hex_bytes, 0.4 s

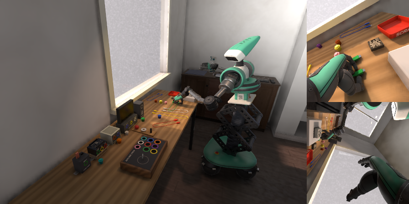R 563 453 1989, -98 14 11, -15 -35 -92, 96, tips 15 -12 123, 21 106 124, 4 106 125, -13 107 122, -28 104 102. L 263 751 1615, 8 98 20, 93 0 -37, 13, tips 18 -27 106, 17 -66 107, 6 -44 74, -10 -40 66, -22 -39 60. Base. Camera 746, 0 41 91, 100 0 0

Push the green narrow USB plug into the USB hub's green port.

80080080080080080000080080080080080080080080080080080080080080080080C7F97E1800800800F308047E47F980D82F7F9800800800800800800800800800800800800
